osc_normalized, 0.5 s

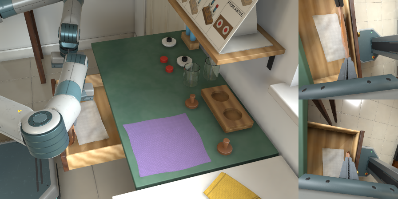R 413 -252 809, -17 0 -99, -99 0 17, 2. L 414 -45 809, -18 0 -98, -98 0 18, 2. Base. Camera 419 -1204 1720, 22 72 -66, 96 -28 1

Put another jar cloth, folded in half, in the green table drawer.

[0.167, 0.000, -0.123, 0.004, -0.013, -0.002, 1.00, 0.165, -0.001, -0.122, 0.002, -0.029, -0.001, 1.00, 0.000, 0.000, 0.000]
